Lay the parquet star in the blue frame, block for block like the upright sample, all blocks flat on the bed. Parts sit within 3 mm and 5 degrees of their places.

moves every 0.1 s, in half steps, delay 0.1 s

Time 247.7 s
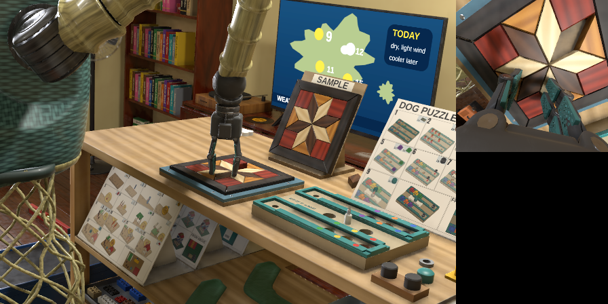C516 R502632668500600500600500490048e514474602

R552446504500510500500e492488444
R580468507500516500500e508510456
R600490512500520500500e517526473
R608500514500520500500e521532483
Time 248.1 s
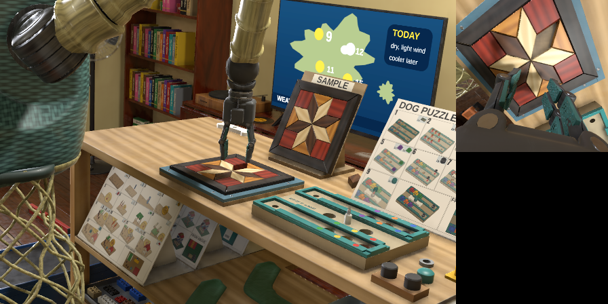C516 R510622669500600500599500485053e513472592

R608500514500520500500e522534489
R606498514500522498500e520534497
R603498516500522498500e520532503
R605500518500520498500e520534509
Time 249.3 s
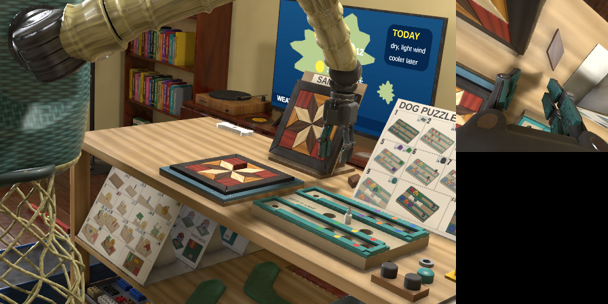C516 R579622681499600500581501442053e527497599

R570514545500516496500
R539538530500510498500
R515546515
R504538504
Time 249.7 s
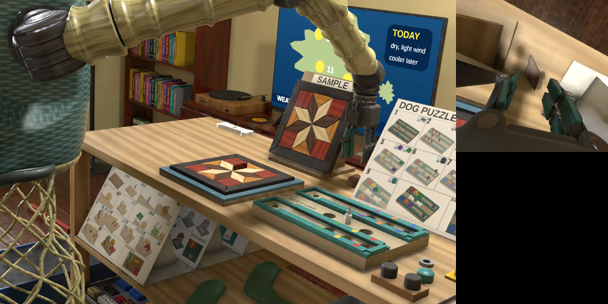C516 R597625690499600499573500431053e530508610

R498522502
hold
hold
R498500500
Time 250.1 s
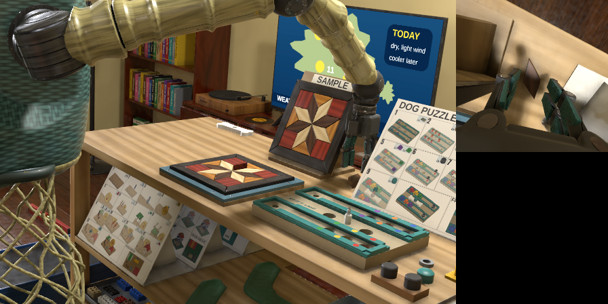C516 R597631691500600500572500431053e530511612

hold
hold
R500506500
R500516498500498500500
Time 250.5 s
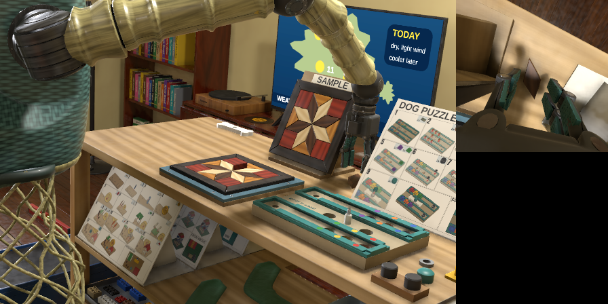C516 R597631691500600500572500431053e530511612

R498526498
R500532496500498500500
R500528498
R500518500
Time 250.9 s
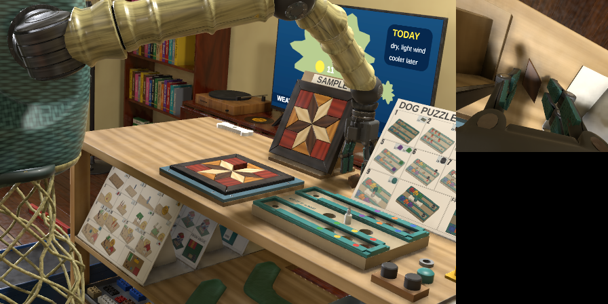C516 R597636690500600500573500432053e531514613

R498508500
hold
R500500500
R500500500500500500460
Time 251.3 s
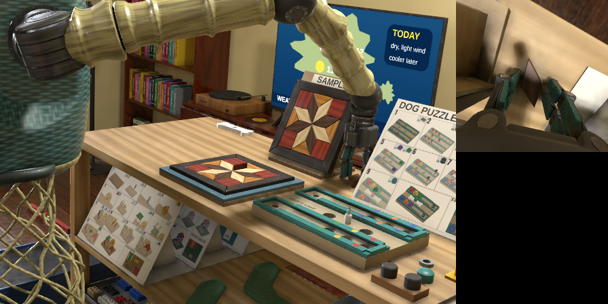C516 R597639690500600500573500432053e532516613

R500500502500500500460
R500500502500500500460
R500500500500500500490
R498496500500500500490
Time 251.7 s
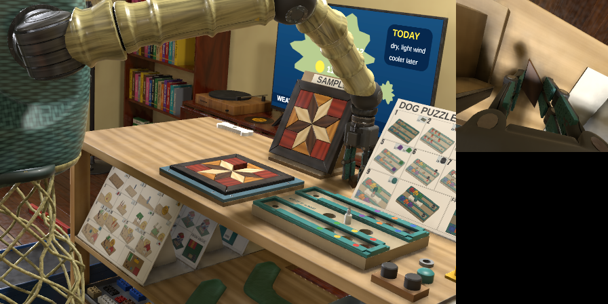C516 R597639690500600500573500432038e532516613

R498486500500500500490
R498470500e499486486
R498444498
R492428490
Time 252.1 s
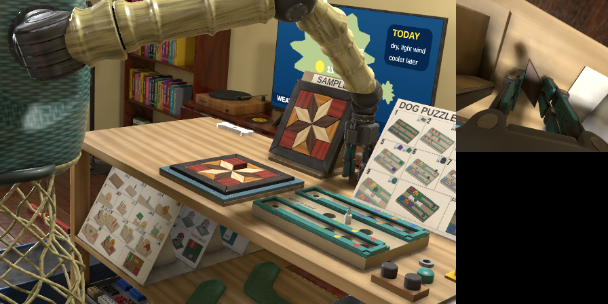C516 R597637690500600500573500432037e531514612

R469436471
R444460450500502500500
R422482447500504500500e480440439
R406494458500504502500e480446451
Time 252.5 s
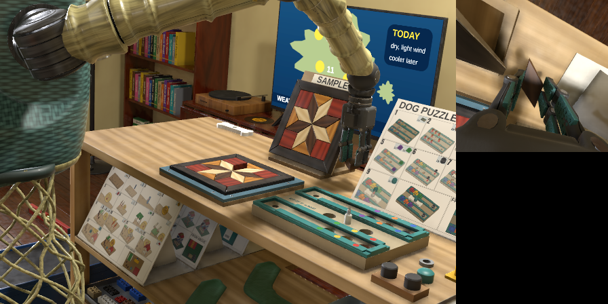C516 R591624684501600500573499432037e528501604

R397502476500504502500e477448471
R392500492498506502500e476448489
R390500500498506502500e476452503
R392498508500504502500e473452515
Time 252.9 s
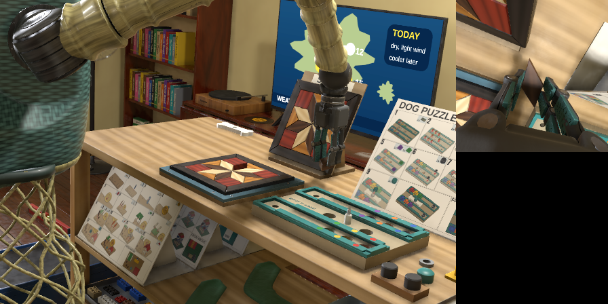C516 R570623678501600500571500429037e523489597

R393502516500504502500e473456525
R393500522500504502500e475460535
R393500526498504502500e474460541
R395500528500506500500e470462549
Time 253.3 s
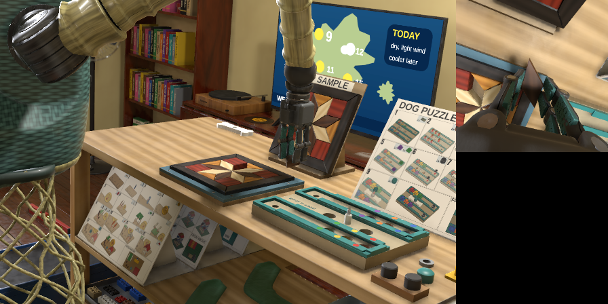C516 R546623681500600500568500427037e517479602

R395502530500506500500e468464555
R401502532500504502500
R413510531500504502500
R429518525
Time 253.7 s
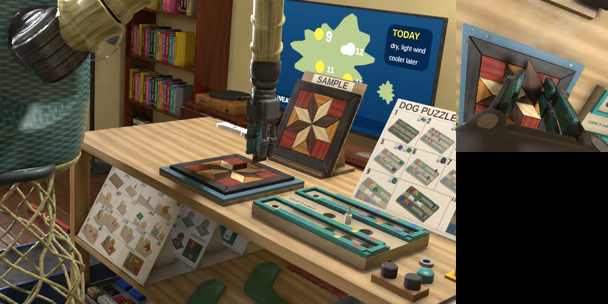C516 R524624687501600500565500424037e510471614

R455524514
R482524505
R496518500
hold
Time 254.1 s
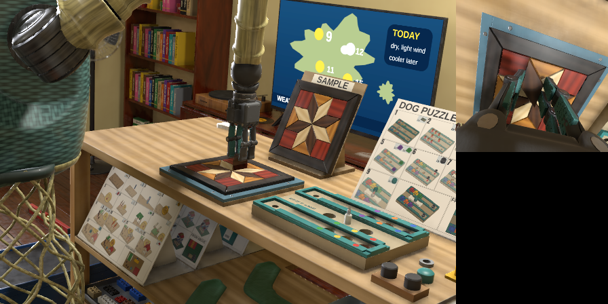C516 R513628690500600500564500423037e506470625

hold
hold
hold
hold
